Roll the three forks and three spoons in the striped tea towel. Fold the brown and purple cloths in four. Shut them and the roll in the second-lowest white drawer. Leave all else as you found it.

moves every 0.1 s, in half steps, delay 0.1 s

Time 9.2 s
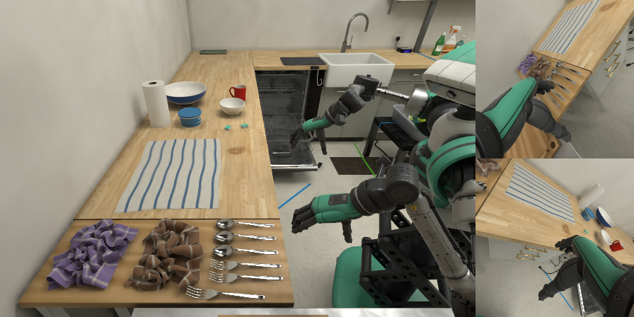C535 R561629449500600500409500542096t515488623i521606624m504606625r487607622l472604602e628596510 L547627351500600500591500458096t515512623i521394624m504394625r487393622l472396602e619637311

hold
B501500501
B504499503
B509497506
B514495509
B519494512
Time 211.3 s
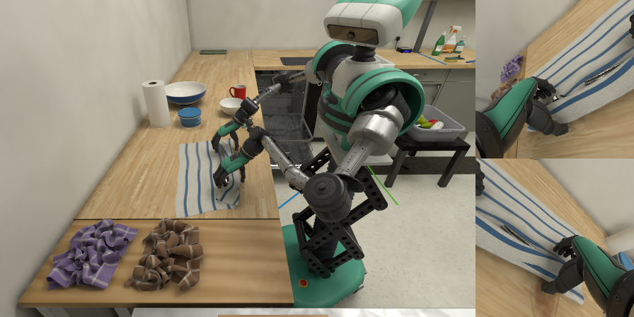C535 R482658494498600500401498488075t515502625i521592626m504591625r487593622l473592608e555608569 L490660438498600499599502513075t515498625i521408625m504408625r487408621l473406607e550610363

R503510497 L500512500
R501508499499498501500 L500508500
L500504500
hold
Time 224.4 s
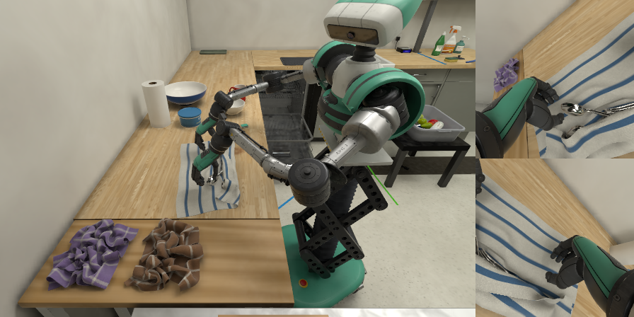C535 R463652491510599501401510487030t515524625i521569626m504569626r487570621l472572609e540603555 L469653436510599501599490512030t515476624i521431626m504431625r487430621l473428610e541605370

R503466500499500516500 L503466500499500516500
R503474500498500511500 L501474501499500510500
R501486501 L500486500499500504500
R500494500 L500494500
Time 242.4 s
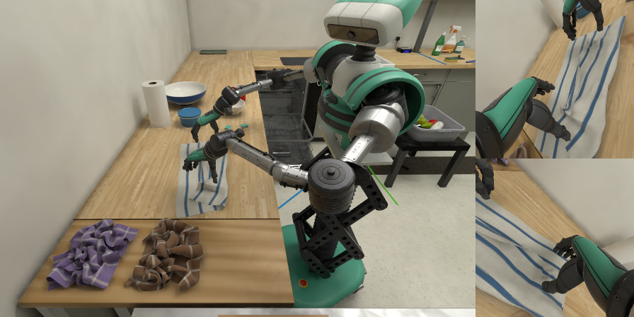C535 R461645495493600499401493488070t515504625i521589625m504589626r487590621l473590609e545602563 L466646433493600502578507438096t515511623i521397625m504395625r487395622l472397603e548596357

R520496499500502503500 L512496508503462503500
R520496499499502504500 L512496508503462503500
R520496499 L513498509500462503500
R521498498500502503500 L513498509500462503500
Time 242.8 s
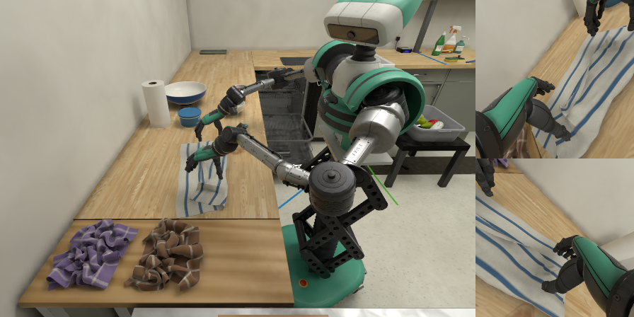C535 R465644495490600499401490489070t515504625i521589625m504589626r487590621l473590609e547602565 L468646435490599502592510462096t515511623i521397625m504395625r487395622l472397603e549598357

R521498498500502503500 L515498511503462503500
R523498499499502504500 L515498511503462503500e488512516
R524498498 L515498511502462504500e484512523
R524500498500502503500 L515498511502464504500e485514525
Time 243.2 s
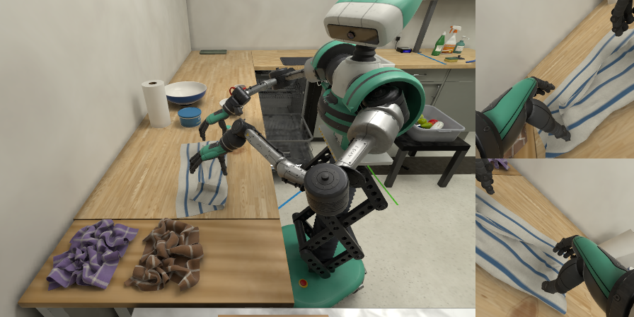C535 R470644495488599498401488491070t515504625i521589625m504589626r487590621l473590609e550603567 L471645437488599501599512488096t515511623i521397625m504395625r487395622l472397603e547601360

R520498499 L513498509501470501500
R514500499 L510500507501478501500
R507500498500500500500 L506500505500488500500
hold
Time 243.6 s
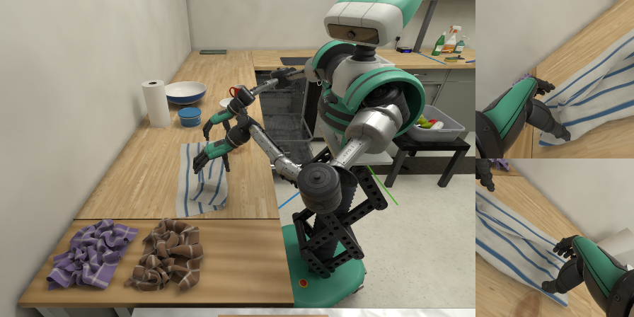C535 R473644495487599499401487491070t515504625i521589625m504589626r487590621l473590609e552603569 L473645439486599499599514508096t515511623i521397625m504395625r487395622l472397603e545604364

L500500500
hold
hold
R503502500 L503504503
R504508501500500497500 L506510505501500496500
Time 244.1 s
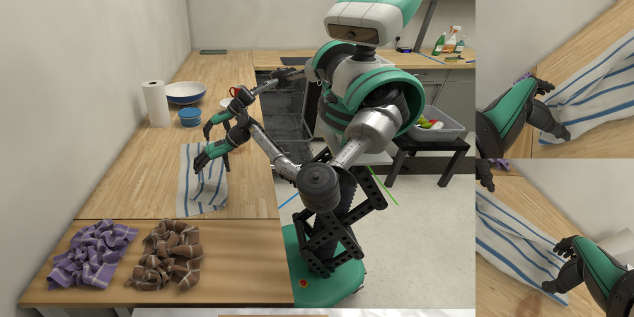C535 R473644494487599499401487491070t515504625i521589625m504589626r487590621l473590609e552603569 L474645439486599499599514509096t515511623i521397625m504395625r487395622l472397603e545604365

R504514501501500493500 L510516509500502492500
R506518500501502490500 L512518508501502490500
R506520500501502490500 L512522508501502490500
R506522500501502490500 L510522507501502490500
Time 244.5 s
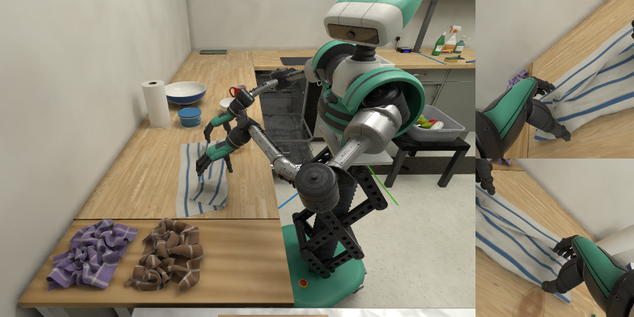C535 R474647494492600499401492492070t515504625i521589625m504589626r487590621l473590609e551604568 L476649440492600500599508508096t515511623i521397625m504395625r487395622l472397603e544605366

R504522501501502493500 L507524507501502490500
R504524501501500493500 L504524504500502492500
R503524500500500494500 L504524501500500494500
R503524500 L503524500
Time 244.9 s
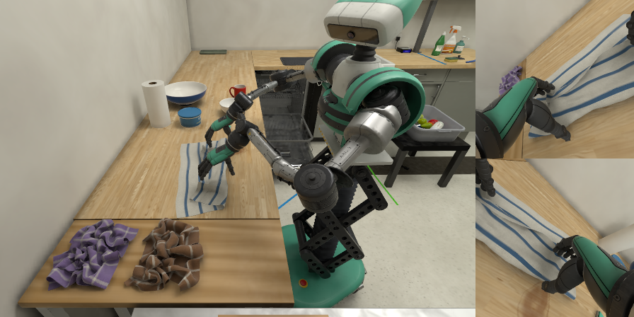C535 R475652495498600500400498492070t515504625i521589625m504589626r487590621l473590609e551605567 L477654442498600499600502507096t515511623i521397625m504395625r487395622l472397603e544607367

R503526500500500497500 L503526500501500499500
R503526500 L501524499
R501520499 L501522499
R500514500 L500516500499500499500
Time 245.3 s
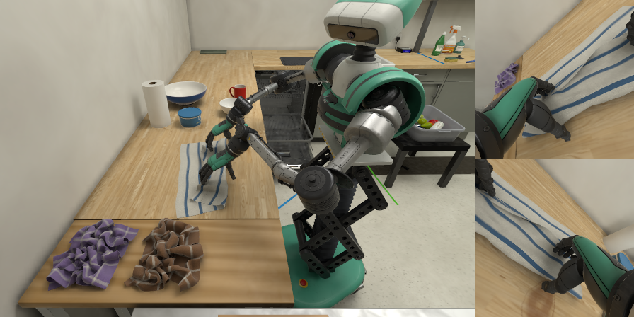C535 R476658495500600500400500493070t515504625i521589625m504589626r487590621l473590609e551607566 L478659441499600500600501507096t515511623i521397625m504395625r487395621l472397603e545609368

R500508500
hold
hold
L500500500
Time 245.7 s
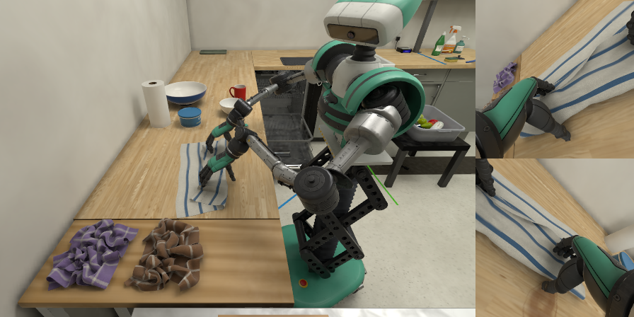C535 R476659495499600500400499493070t515504625i521589625m504589626r487590621l473590609e552608566 L478660441500600499600500507096t515511623i521397625m504395625r487395621l472397603e545609368

hold
hold
hold
hold
hold
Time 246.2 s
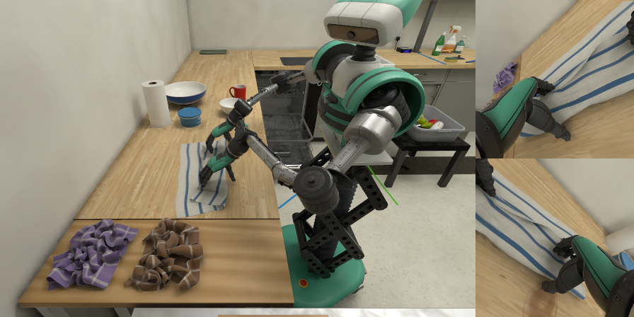C535 R476659495499600500400499493070t515504625i521589625m504589626r487590621l473590609e552608566 L478661441500600499600500507096t515511623i521397625m504395625r487395621l472397603e545609368

hold
Rt500505500i500494500m500495500r500494500l500496500 Lt500493501i500504500m500505500r500505500l500504502
Rl500496500 Li500504500
Ri500494500m500495500l500497500 Lt500494501m500505500r500505500
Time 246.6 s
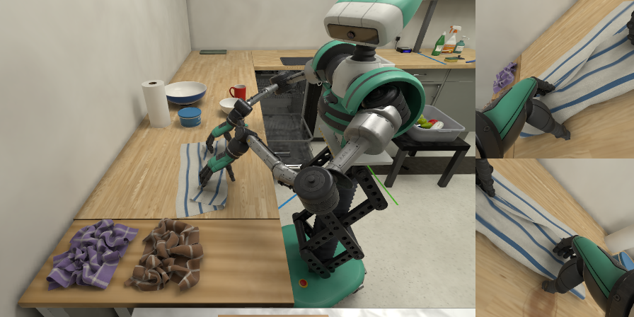C535 R476659495499600500400499493065t515506625i521586625m504587626r487587621l473587610e552608566 L478661441500600499600500507093t515507624i521401626m504398625r487398621l472399604e545609368

Rt500504500i500494500m500495500r500495500l499501499 Lt500496500i500498499m500505500r500505500
R500500500t500504500i500495500m500495500r500495500l499503498 Lt500496500i500496498m500505500r500505500
Rt500504500i500495500m500495499r500495500l499503498 Li500496498m500505500r500505500
Rt500504500i500495500m500494499r500495500l499508498 Lt500497500i500491498m500505500r500505500l500496498
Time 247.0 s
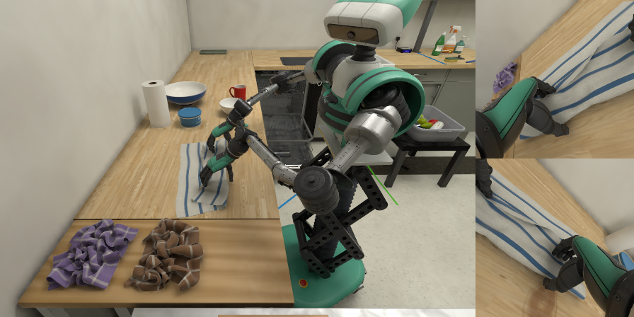C535 R476659495499600500400499493054t515511625i521579625m504581626r487580621l474582611e552608566 L478661441500600499600500507082t515501625i521405627m504404625r487404621l472401605e545609368

Rt500504500i500495500m500495500r500495500 Lt500496500m500505500r500506500
Rt500504500i500495500m500495500r500495500 Lm500505500r500506500
Rt500504500i500495500m500495500r500495500 Lt500497500m500505500r500505500
Rt500504500i500495500m500495500r500495500 Lt500497500m500505500r500505500
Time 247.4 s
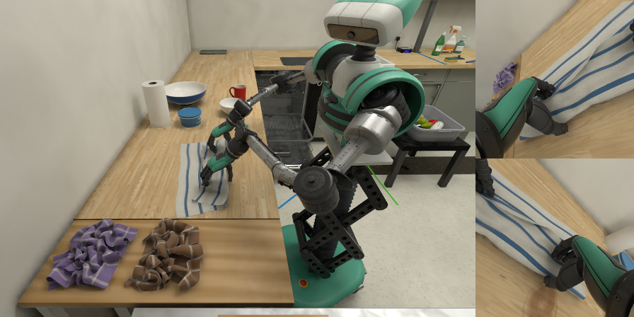C535 R476659495499600500400499493043t515516625i521573625m504574625r487575621l472590609e552608566 L478661441500600499600500507078t515497625i521398626m504410625r487411621l472397603e545609368

Rt500505500i500496500m500495500r500495500 Lt500497499m500505500r500505500
Ri500496500m500495500r500495500 Lt500497499m500505500r500505500
Rt500504500i500496500m500495500r500495500 Lt500496500m500505500r500505500
Rt500505500i500495500m500495500r500495500 Lt500494500m500505500r500505500
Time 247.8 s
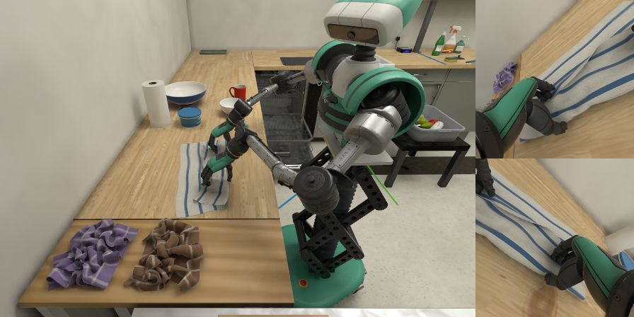C535 R476659495499600500400499493033t515520625i521568625m504568625r487568621l472590609e552608566 L478661441500600499600500507072t515493624i521398625m504415625r488417621l472397603e545609368

Rt500505500i500495500m500495500r500495500 Lm500505500r500505500
Rt500505500i500495500m500495500r500495500 Lt500496500m500505500r500505500
Rt500505500i500495500m500495500r500495500 Lt500496500m500505500r500505500
Rt500505500i500495500m500495500r500495500 Lm500505500r500505500
